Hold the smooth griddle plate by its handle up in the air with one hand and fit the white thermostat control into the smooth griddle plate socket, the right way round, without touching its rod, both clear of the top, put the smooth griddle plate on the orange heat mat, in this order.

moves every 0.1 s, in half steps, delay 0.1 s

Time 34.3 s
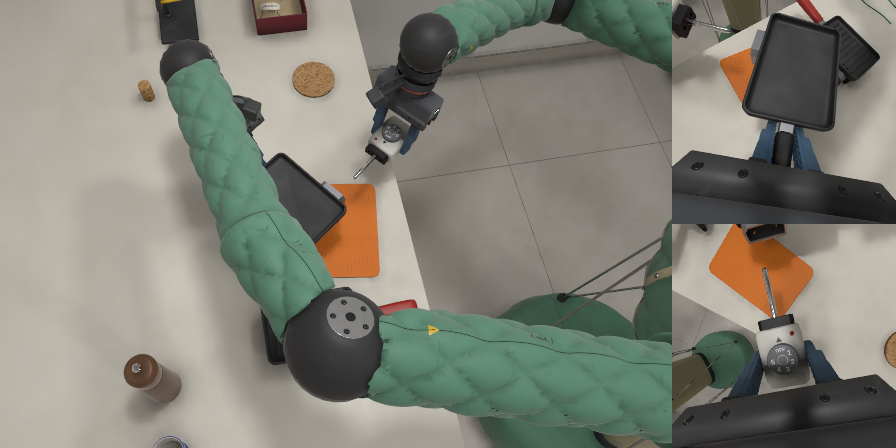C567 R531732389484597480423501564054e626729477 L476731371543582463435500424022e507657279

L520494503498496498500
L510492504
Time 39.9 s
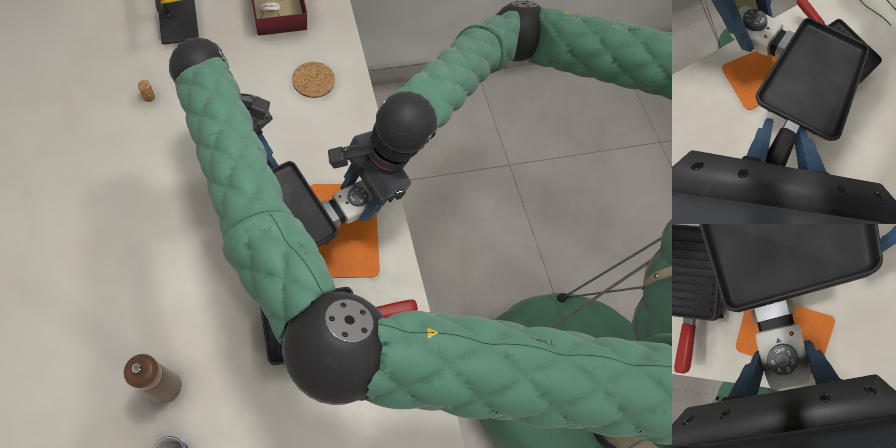C567 R515734359473595486451499587054e604731455 L476730371541582461432500427031e507657280

R482496494
R482496496
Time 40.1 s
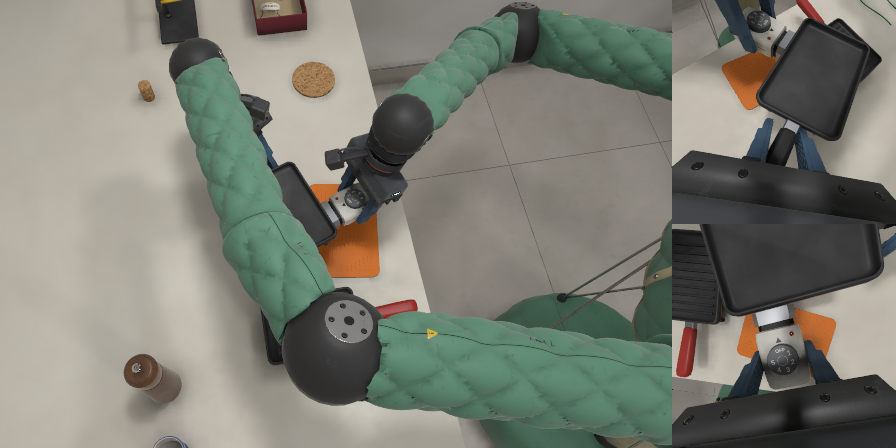C567 R514734358472595486452499587054e603731454 L477730371541582461432500427031e507657280

R482494496500510504500
R482494496
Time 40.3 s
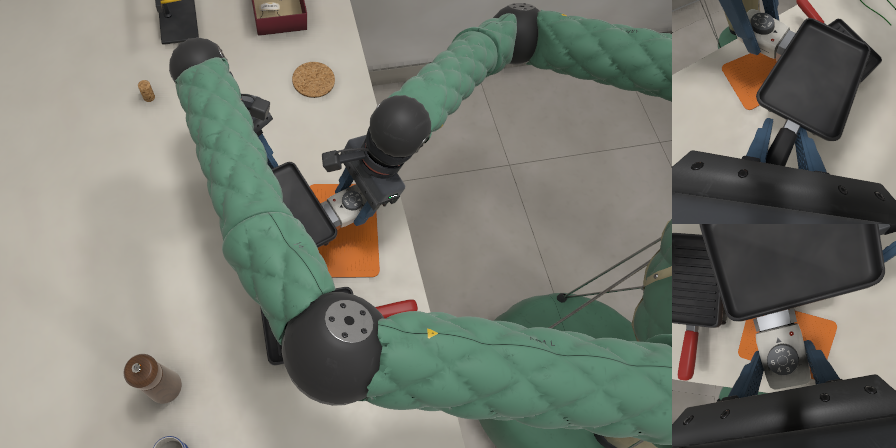C567 R513734357472595486452499588054e602731453 L476730371541582461432500427032e507657280

R484496498
R488496502
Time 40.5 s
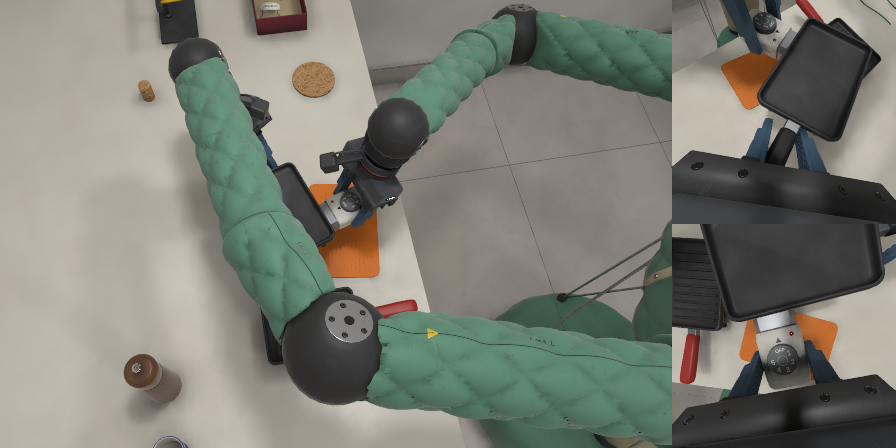C567 R512734356472595487453499588054e601730452 L476730371541582461431500427032e507657280

hold
hold
hold
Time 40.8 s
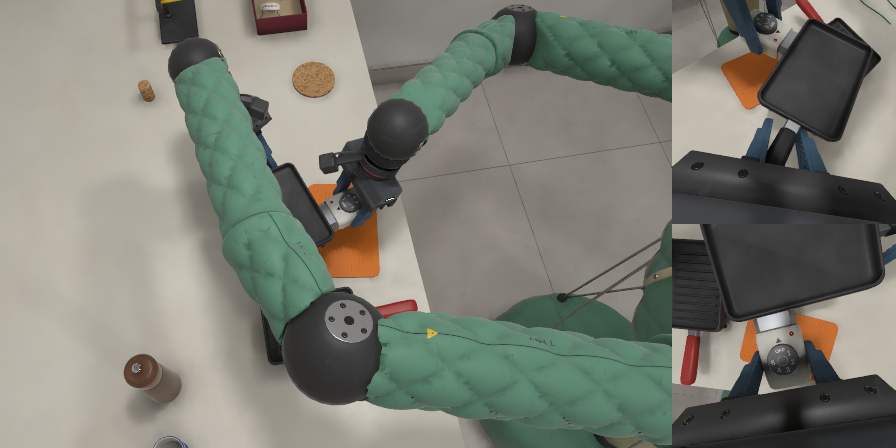C567 R512734357472595486453499588054e601730452 L476730371541582461432499427032e507657280

R492498502 L516498500498488496500
R494498502500504502500 L514498498498492496500
R498498502500502500500 L512498498498496496500
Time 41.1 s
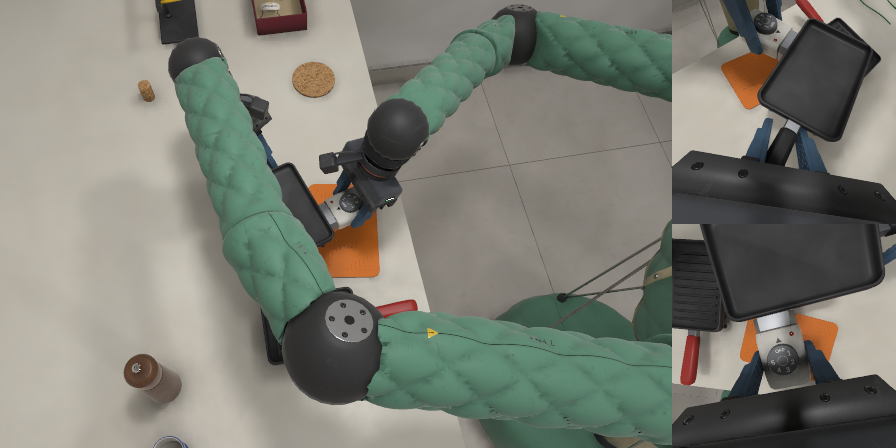C567 R512734356472595487453499588054e601731452 L476730371541582461431500427032e507657280

R500498502 L508498498498500498500
L508496496496504498500
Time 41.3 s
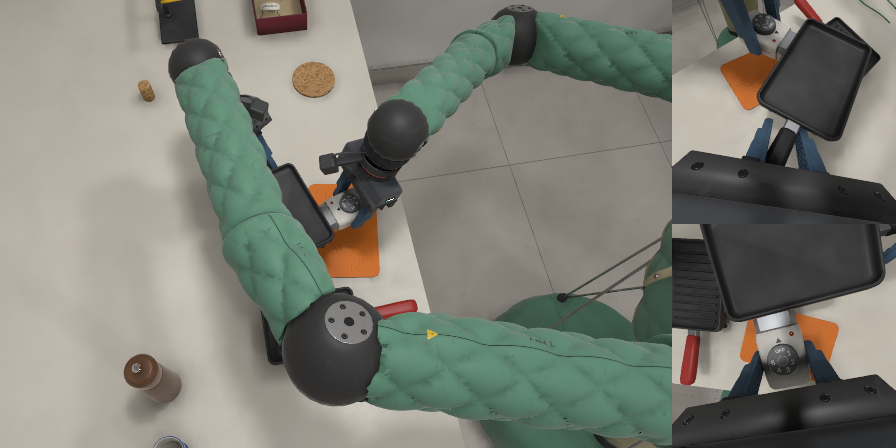C567 R512734356472595486453499588054e601731452 L476731371541582460430500429031e507657280

L506494496496508500500
R500496502500502500500 L506494496494510500500
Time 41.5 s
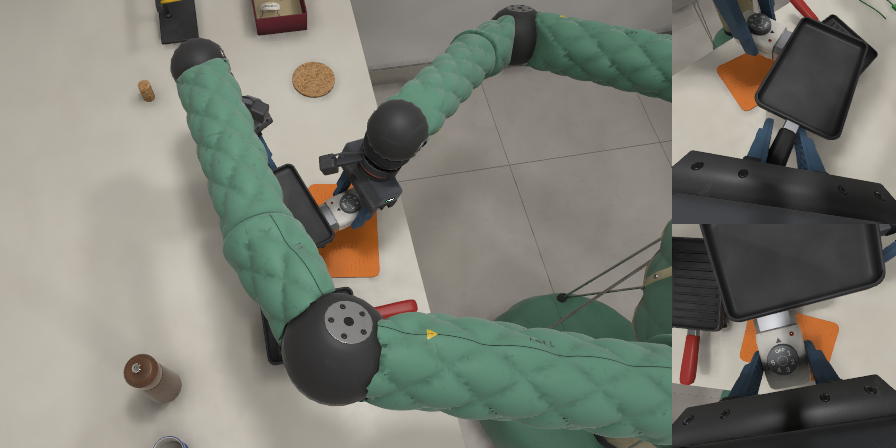C567 R512734356472595486453499588054e601731452 L476731370538582458426500432029e507657280

L506494496494512498500e505502530
L506496496496512498500
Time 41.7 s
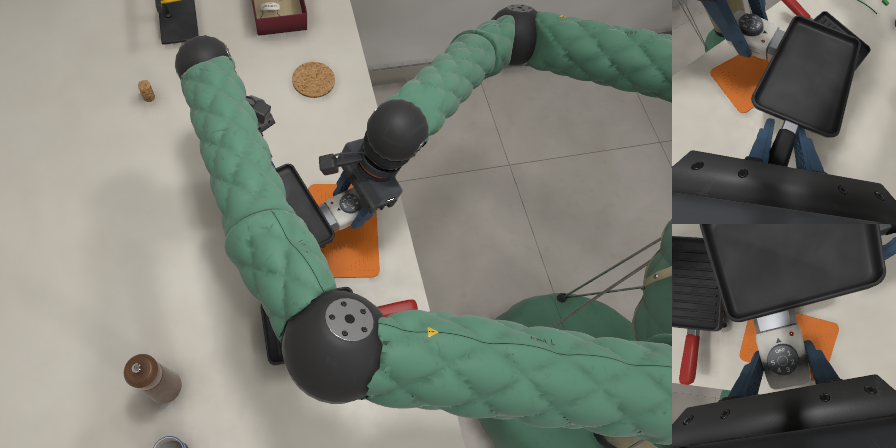C567 R512734356473595486452499588054e601731452 L476731370535582454422498438026e508656281

L506494498496512500500e505496532
R500496500 L504494496496514500500e509484532
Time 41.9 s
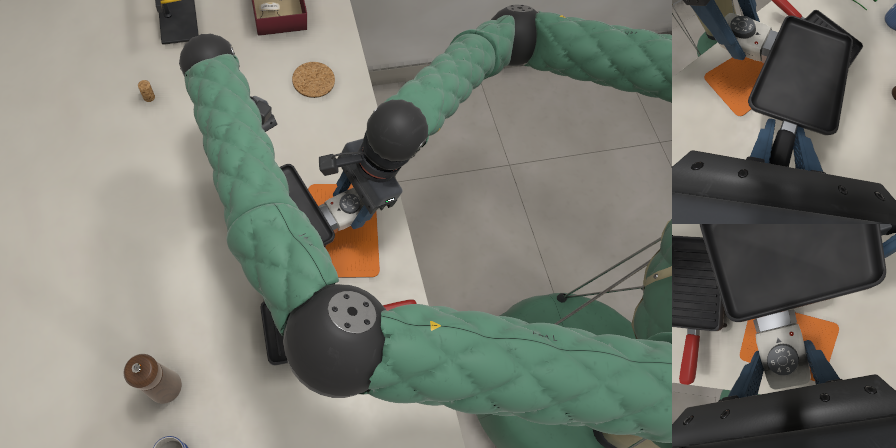C567 R512734356473595487452499588054e601731452 L476731369532582452418498443024e508654282

L504494498498512500500
R502496502 L504494498500508500500
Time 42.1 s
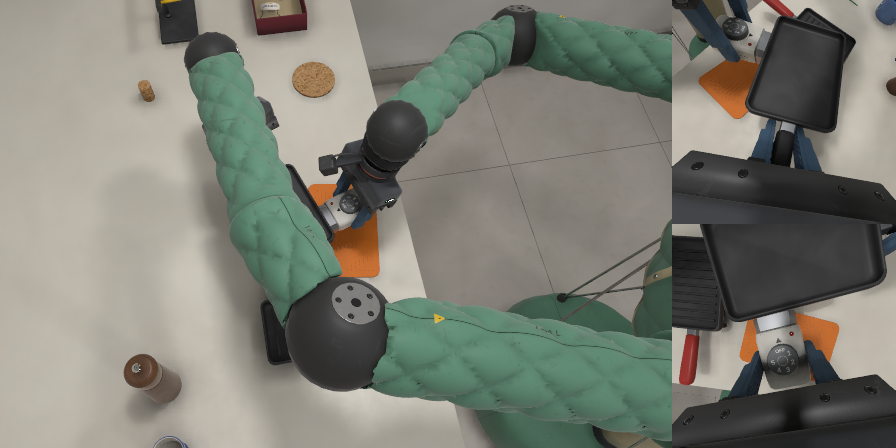C567 R512734356473595487453499588054e601730452 L475731369529581449415498448023e509651284

R502496500498500500525 L502494498
hold
